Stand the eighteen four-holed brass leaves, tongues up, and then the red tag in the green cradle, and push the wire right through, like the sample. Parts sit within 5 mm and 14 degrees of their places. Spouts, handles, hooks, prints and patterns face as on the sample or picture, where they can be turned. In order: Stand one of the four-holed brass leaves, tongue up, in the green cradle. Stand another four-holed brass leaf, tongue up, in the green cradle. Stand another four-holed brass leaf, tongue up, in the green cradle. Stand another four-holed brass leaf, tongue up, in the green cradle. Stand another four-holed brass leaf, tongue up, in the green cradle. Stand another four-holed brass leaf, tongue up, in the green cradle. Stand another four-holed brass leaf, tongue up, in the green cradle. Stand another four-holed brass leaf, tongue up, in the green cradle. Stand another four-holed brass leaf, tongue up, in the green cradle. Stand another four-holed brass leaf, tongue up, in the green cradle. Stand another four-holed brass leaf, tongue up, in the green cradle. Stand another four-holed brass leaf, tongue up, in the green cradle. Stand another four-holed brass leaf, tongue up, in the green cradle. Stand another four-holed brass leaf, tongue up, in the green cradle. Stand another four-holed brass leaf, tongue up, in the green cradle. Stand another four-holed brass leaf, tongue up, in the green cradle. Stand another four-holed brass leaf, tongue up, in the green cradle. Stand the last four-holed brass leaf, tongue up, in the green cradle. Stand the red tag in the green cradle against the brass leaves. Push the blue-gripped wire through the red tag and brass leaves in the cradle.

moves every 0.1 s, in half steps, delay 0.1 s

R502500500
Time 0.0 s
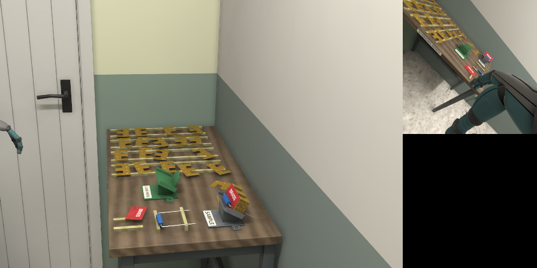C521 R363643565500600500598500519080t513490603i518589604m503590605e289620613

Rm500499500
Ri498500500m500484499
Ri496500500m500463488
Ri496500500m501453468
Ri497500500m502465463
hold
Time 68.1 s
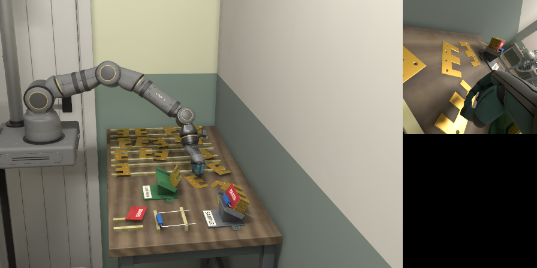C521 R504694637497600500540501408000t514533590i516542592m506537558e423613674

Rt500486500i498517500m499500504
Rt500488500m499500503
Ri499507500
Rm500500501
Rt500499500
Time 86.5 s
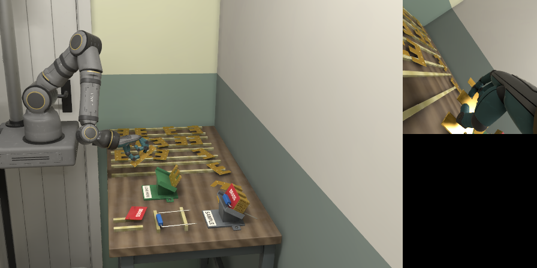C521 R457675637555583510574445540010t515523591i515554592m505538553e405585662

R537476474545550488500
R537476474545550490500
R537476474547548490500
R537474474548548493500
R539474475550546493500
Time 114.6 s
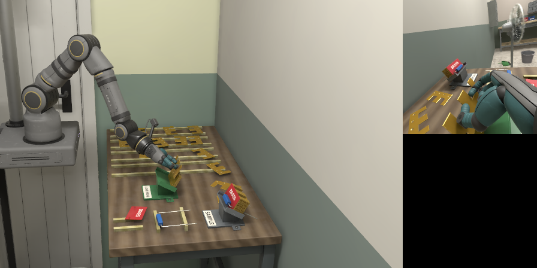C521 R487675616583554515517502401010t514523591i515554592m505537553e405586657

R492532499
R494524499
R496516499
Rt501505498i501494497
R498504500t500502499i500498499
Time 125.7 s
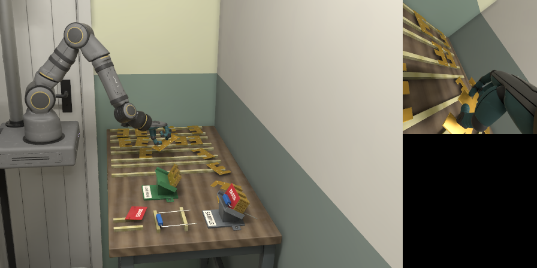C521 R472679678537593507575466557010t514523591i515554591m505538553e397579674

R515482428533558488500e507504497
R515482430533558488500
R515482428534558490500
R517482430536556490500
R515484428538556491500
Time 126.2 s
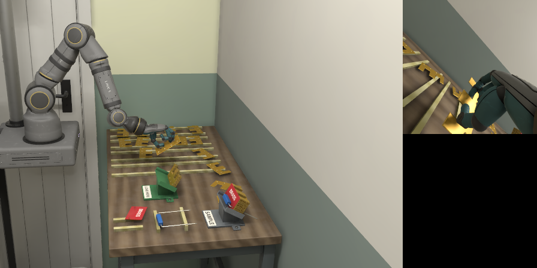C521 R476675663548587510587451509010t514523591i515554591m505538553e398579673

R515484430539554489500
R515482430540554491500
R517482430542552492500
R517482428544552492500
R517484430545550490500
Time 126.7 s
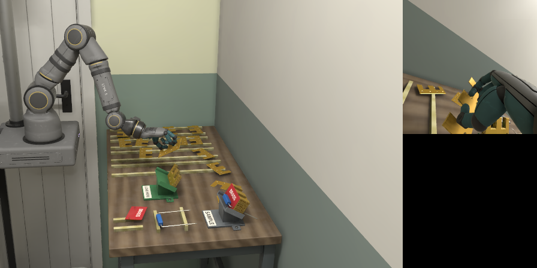C521 R480671647559580513577451458010t514523591i515554591m505538553e399580670

R515488430546550492500
R515492430546548492500
R515500430548546493500
R515506430550546493500
R515512430550544493500
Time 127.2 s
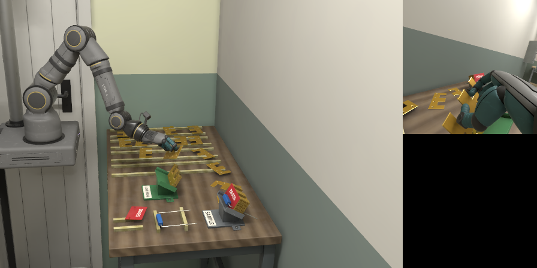C521 R483669633568571516553467422010t514523591i515554591m505538553e400581666

R514514435548540493500
R512512445540532495500
R510510457531524496500
R507506473521514498500
R503504484511508498500
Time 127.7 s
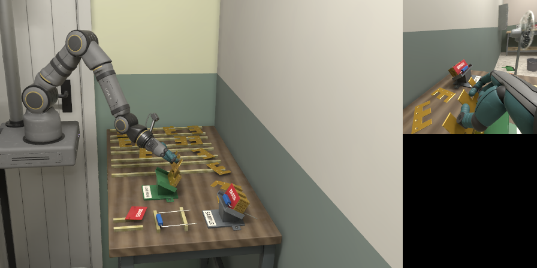C521 R487671618577561518524499403010t514523591i515554591m505538553e402583660

hold
hold
hold
hold
Ri501494498
hold
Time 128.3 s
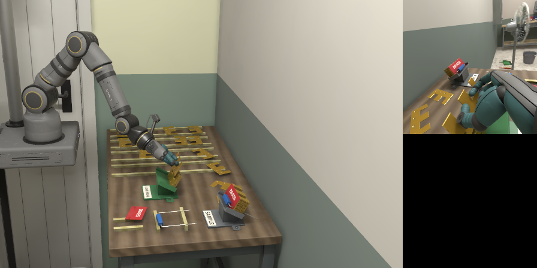C521 R487672616579559518521503402010t514523591i515554591m505538553e403584659

R500500502
hold
hold
hold
R498504500502502500500
R496512499502504502500
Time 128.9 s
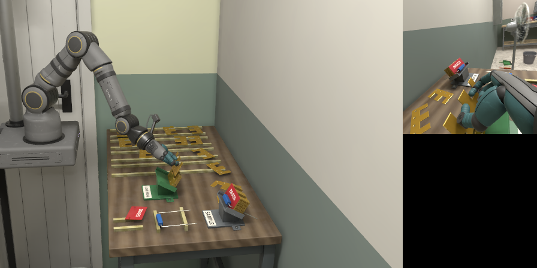C521 R487672617579559518521503402010t514523591i515554592m505538553e403584659

R494524499
R492532499500504502500
R490536498
R488538498
R490532498
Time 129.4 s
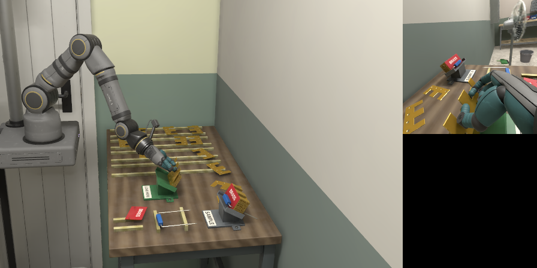C521 R486678616578560517518504402010t514523591i515554592m505538553e405586659

R492524499
R496516499
Rt501505497i501495498
R500504500t500502499i500498499
Rt500499500i500501500
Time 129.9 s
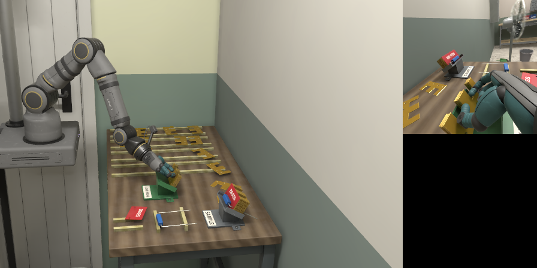C521 R484682616578560517518504402010t514523591i515554592m505538553e408589658

R500500500t500498500
Rt500497500i500502500
Rt499495501i499506500m500499503
Rt499497500m500499506
Rt500498500m500499506
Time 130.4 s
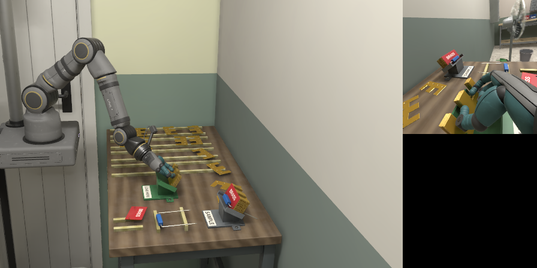C521 R484682616578560517518504402016t514519591i514558592m505537555e408589658

Rm500500505
Rm500500504
hold
hold
R494494499
R488488498
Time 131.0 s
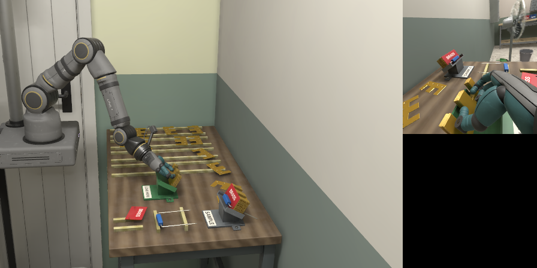C521 R484682616578560517518504402018t514518591i514560592m505537562e408589658

R480478498
R473472501
R470470519
R468468541502502502500
R467470577501502504500
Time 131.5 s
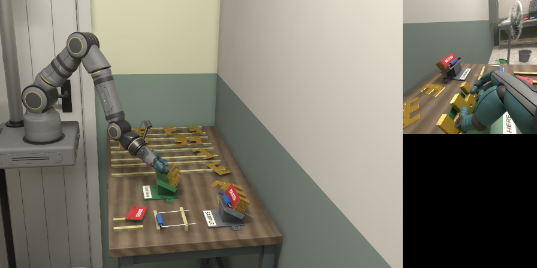C521 R479677617578560516518504402018t514518591i514560592m505537562e403585659

R464476609503502507500
R461492633502502509500
R459508645502504513500
R459520645501504516500
R460526639500504520500e476494565
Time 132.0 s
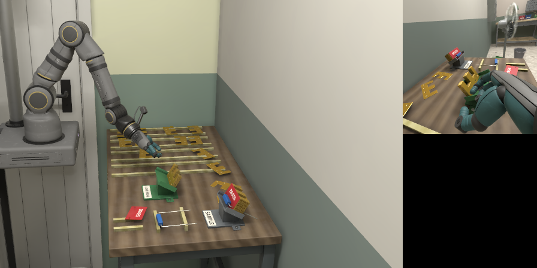C521 R470675643575564516515506401018t514518591i514560592m505537562e394577671

R464528628500502522500
R468526620500502524500
R469526614499504528500
R469524614498504532500
R470526617497504538500
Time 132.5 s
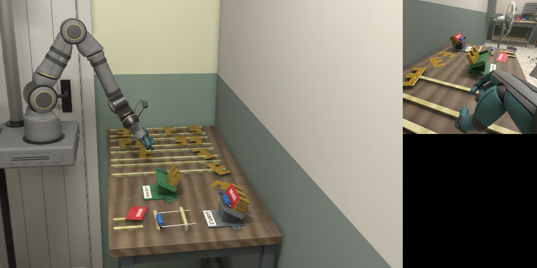C521 R462681671563577513512508401018t514518591i514560592m505537562e390576683

R469528622494504542500
R467532634493504550500
R463534644493506558500
R463536646492506564500
R464536638492506564500
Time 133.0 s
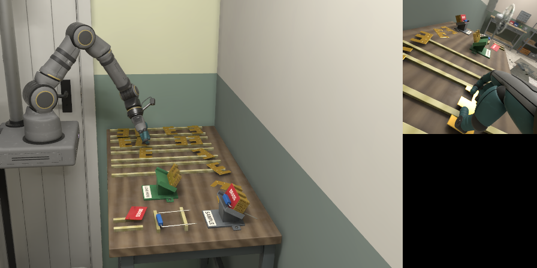C521 R454688700532594507505505400018t514518591i514560592m505537562e394582691

R471530615494504556500
R478522585494502542500
R488514553497502526500
R495508528499500514500
R498502510
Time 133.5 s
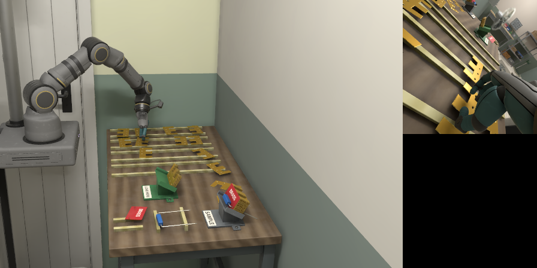C521 R447694722499600501502501400018t514518591i514560592m505537562e405597700

hold
hold
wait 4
R503498496
hold
hold
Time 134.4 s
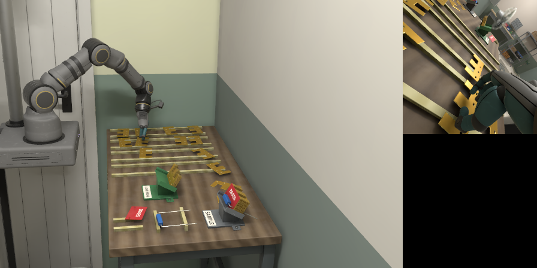C521 R447694722497600502502502400018t514518591i514560592m505537562e405598700

hold
R498502498
R498508498
R499512496
R499514496
R498514498
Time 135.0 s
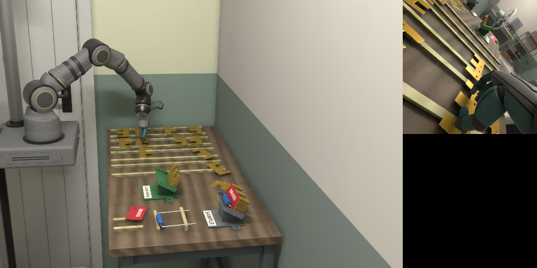C521 R447695722497600502502502400018t514518591i514560592m505537562e406599700

R498512498
hold
hold
hold
Rt501506500i501495500
hold
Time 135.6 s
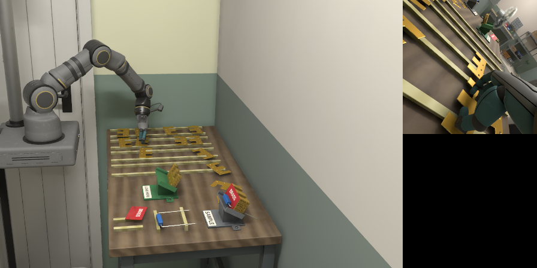C521 R447697722497600502502502400018t514518591i514560592m505537562e406600701

Ri501494500
Ri500495500
Ri501495500
Rt499498499i500498499
Rt500501498i501497498m500500499
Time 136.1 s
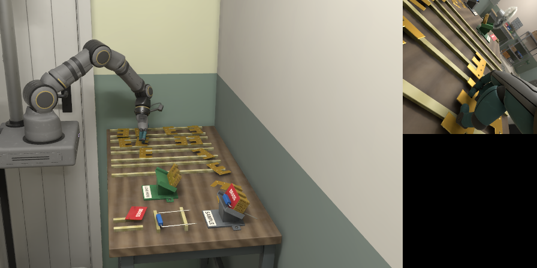C521 R447697722497600502502502400010t515522591i515553592m505537562e406600701

Rt500505497i500496497m500500497
hold
R500494498t501507498i501493498m500500497
R502488498m500500497
R500480498i501492497
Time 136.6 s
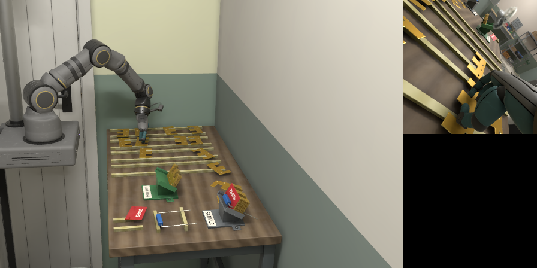C521 R447697722497600502502502400010t515523591i515554592m505537559e406600701

R500476498t500506497m500500497
R500474498498500502500
R500474500
R500480500m500500498
R500486500
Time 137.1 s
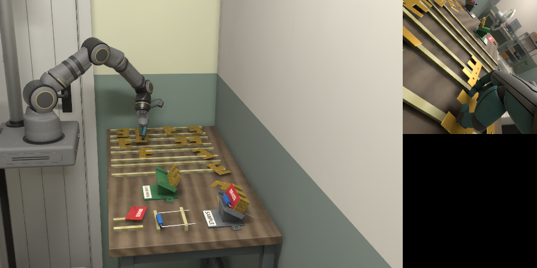C521 R447692722497600501502501400010t515523591i515553592m505537555e405598700

hold
Rm500501499
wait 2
R501498494500500498500
R504496491501500496500
R506492477504500491500
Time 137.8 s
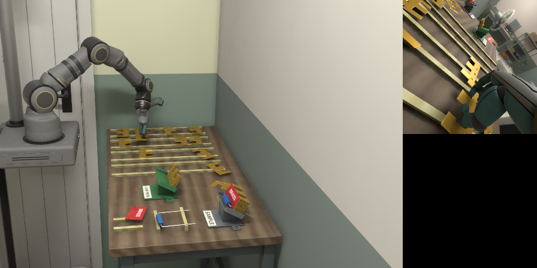C521 R447691722497600501502501400010t515523591i515553592m505538553e405597700

R512488459505500483500
R518482436505498470500
R526476415507496461500
R533470398507496452500e448436462
R535468388509496449500e444440461
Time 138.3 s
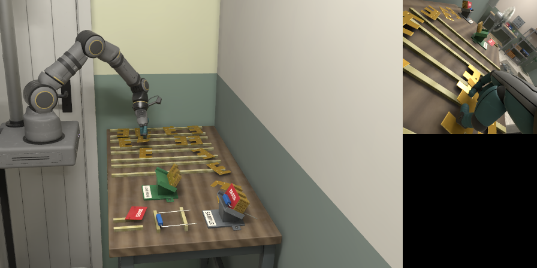C521 R451688712513599504503504400010t515523591i515553592m505538553e400589694

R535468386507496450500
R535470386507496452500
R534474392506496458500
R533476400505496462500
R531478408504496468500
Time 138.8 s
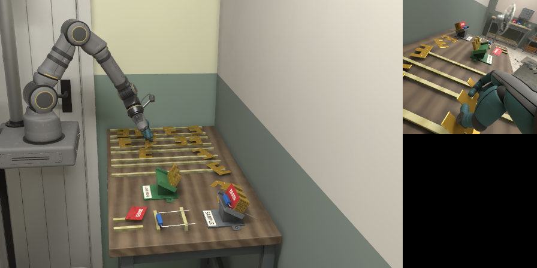C521 R460681688548587511509507401010t515523591i515553592m505538553e390578686

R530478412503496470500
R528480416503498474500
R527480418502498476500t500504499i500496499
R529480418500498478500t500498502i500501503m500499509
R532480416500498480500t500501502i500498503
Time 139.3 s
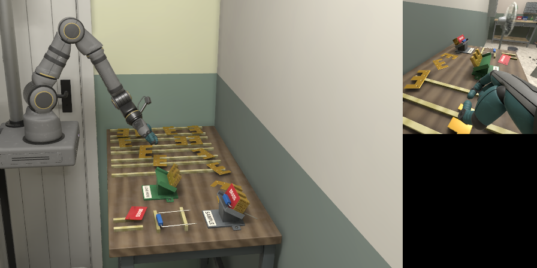C521 R467676669566574515513508401001t515529588i516546589m505538553e388576681

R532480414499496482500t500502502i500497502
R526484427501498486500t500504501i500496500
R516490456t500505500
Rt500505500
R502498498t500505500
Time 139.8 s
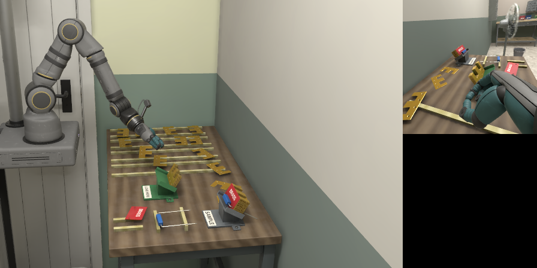C521 R473672652574565516515507401000t515532591i516543592m506537562e391576676

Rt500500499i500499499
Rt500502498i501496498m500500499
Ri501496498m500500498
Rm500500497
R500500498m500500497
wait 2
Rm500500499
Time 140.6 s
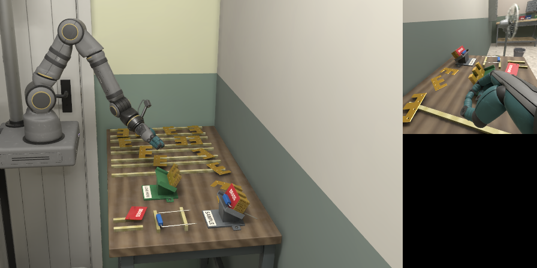C521 R473672652574565516515506401000t514533590i516542592m506537558e391576676

hold
Rt500502499i500498499
hold
R502500500
Rt501501499
hold
R500500500
R500500500t500502499
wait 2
Rt500499500i500502500m500500501
R500502500500500502500t500492501i499511500m500500502
R501504504499500508500t499486500i498517500m500499503
R500508510499502514500t499486501i498516500m500499503
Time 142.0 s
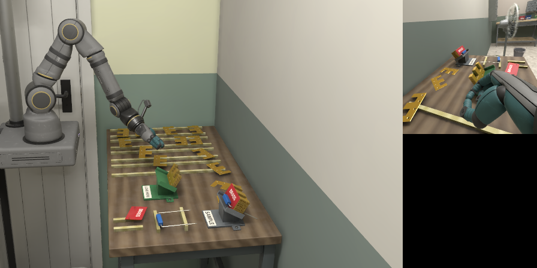C521 R473672652574565516515506401000t515531590i516545592m506537558e391576676

R501512518498502520500t499491500m500500503
R498516522498502524500t500497500i499503500
R499518526497502528500
R499520528496502532500
R500522531496502534500
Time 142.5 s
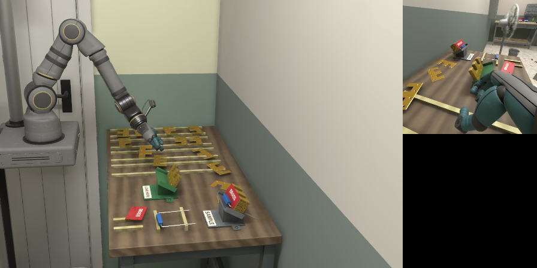C521 R472675656564576514513507401018t514518591i514560592m506536562e391576679

R500524531495502536500
R500530535495504540500
R499536540493504548500
R499546551492506555500
R498556557492506564500
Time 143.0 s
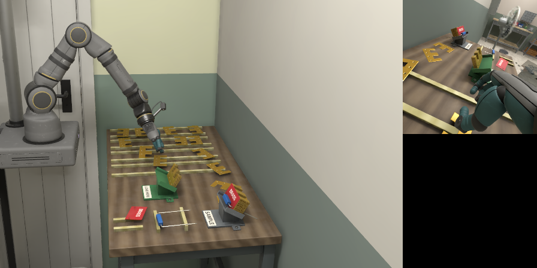C521 R471682663540591509509506401017t514518591i514560592m506536562e396580681

R498556555493506560500
R498550546495506552500
R499534530496504534500
R497520516496502520500
R499508506
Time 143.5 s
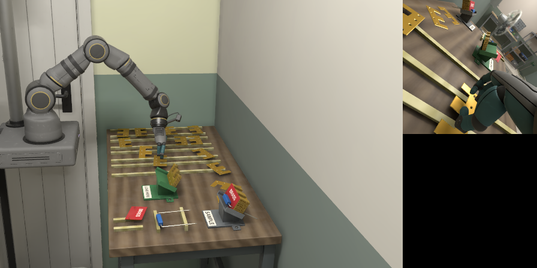C521 R470693674501600502502502400017t514518591i514560592m506536562e410593683

hold
hold
hold
R500502498500498500500
R500506498502496500500
R500510498502494500500
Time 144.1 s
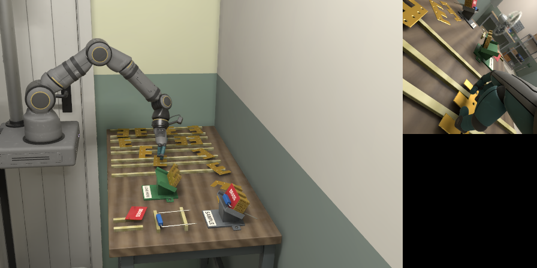C521 R470694675497600501502501400017t514518591i514560592m506536562e411595683

R500512498
R500512498500496500500
R500510498
R500506498
hold
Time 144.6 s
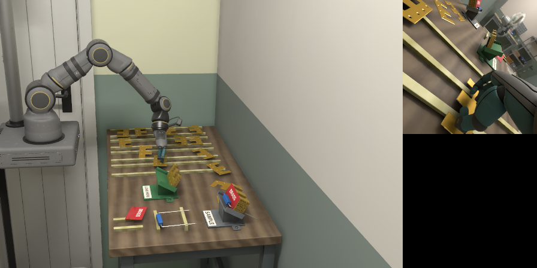C521 R470697675497600502506502400017t514518591i514560592m506536562e412596683

hold
Rt500503500i500497500
Rt501505500i501495500
Ri501495500
Ri500495500
Rt500502500i500495500
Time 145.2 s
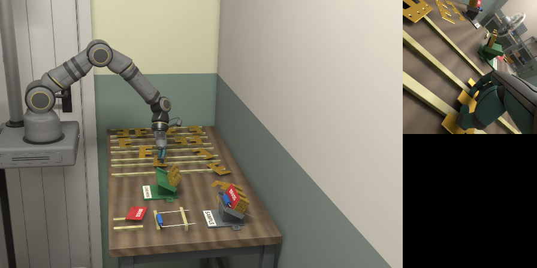C521 R470697675497600502506502400011t515522591i515556592m506536562e412596683

Rt500502500i501495500
Rt499499499i500498499
Rt500502498i501497498m500500498
Rt500504497i501496497m500500497
R500496498
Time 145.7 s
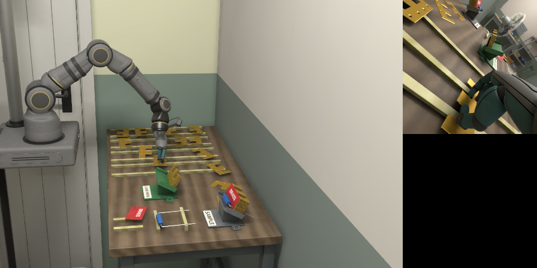C521 R470697675497600502506502400010t514522591i515553592m506536562e412596683

R500492498t500505498i501494498m500500497
R500484498m500500497
R500478500
R500474500i501493497m500500497
R500474500
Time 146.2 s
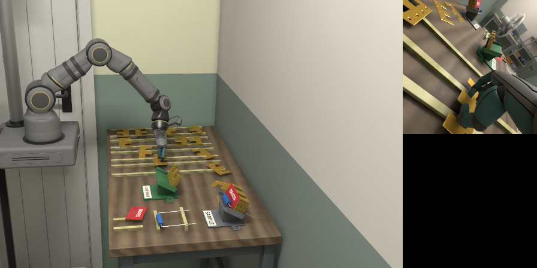C521 R470695675497600502506502400009t515523591i515554592m506536557e411595683

R500478498
R500482498m500500498
hold
hold
Rm500501499
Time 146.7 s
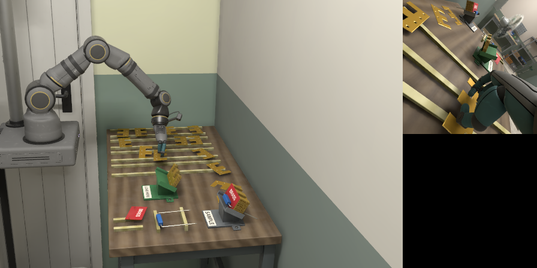C521 R469691675497600502506502400009t515523591i515554592m506537554e410592682

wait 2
R500498498500500498500
R501496494501500494500
R503488486503500486500
R504482476504500478500
R507474465506498467500
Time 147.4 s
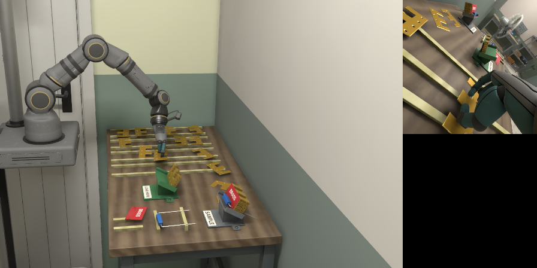C521 R470690673502600503506503400010t515523591i515554592m506537553e409591682

R506468456506498456500
R507468452506498454500
R506470454508498455500e455464502
R508474457507498461500
R507474461507498465500
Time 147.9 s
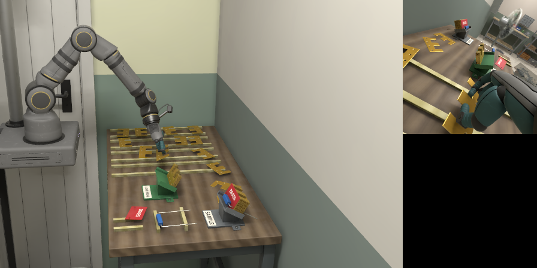C521 R473683664533594508509505401010t515523591i515554592m506537553e400582680

R507478465504498468500
R506480467503500472500
R506482469503500474500
R505482470504500476500
R507482471504498478500
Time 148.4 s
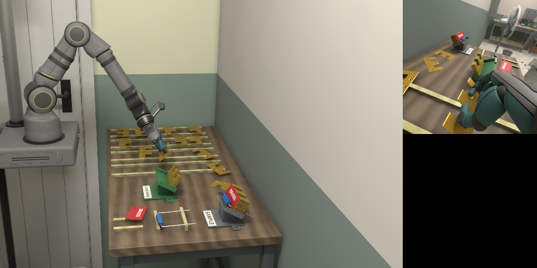C521 R475678657554584511511506401010t515523591i515554592m506537553e395579681

R505484470504500480500
R506482469502500480500
R508482469502500480500
R508480467502500478500
R510480465502498478500
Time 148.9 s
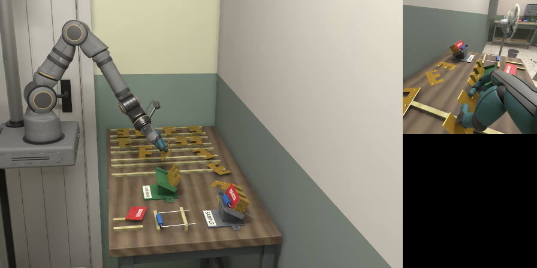C521 R476674650566574513513507401010t515523591i515554592m506537553e393578680

R511476461502498478500
R512476455502498480500
R514472446502498480500t501504498
R518474436502498480500
R522476425501498484500
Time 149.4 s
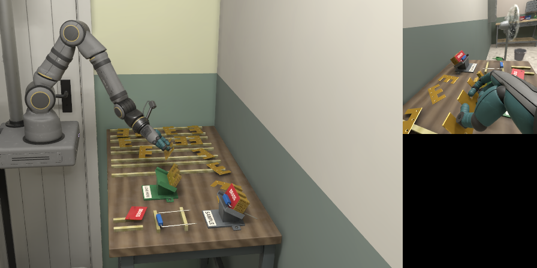C521 R479669641577562515515506401010t515523591i515554592m506537553e394577674

R524486415498498487500
R525500411
R526516415496498499500
R521524429495500503500
R516526446495500505500
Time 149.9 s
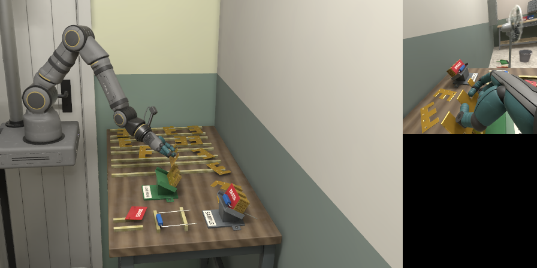C521 R485668622580557516517504401010t516523591i515553592m506537553e399580665

R510520467
R506512481
R503504492
hold
hold
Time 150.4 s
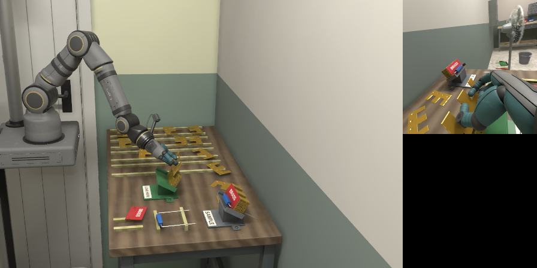C521 R487671616579559515517502401010t516523591i515553592m506537553e403584662

R498506500498498500500
R496512499498496498500
R494524499496496497500
R492532499
R490540498496498497500
R488540498
